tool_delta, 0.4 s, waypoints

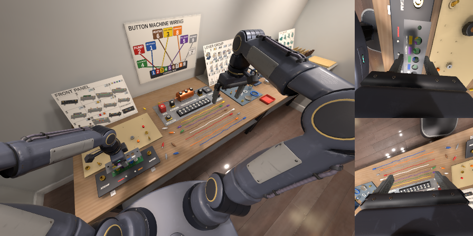R 222 349 424, 0 100 0, -95 0 -31, 110. L -273 590 235, 0 100 1, -53 -1 84, 53. Base. Camera 704, 0 75 66, 100 0 0

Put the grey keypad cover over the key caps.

R499500501500500500500 L503494515501500500490 B500500500
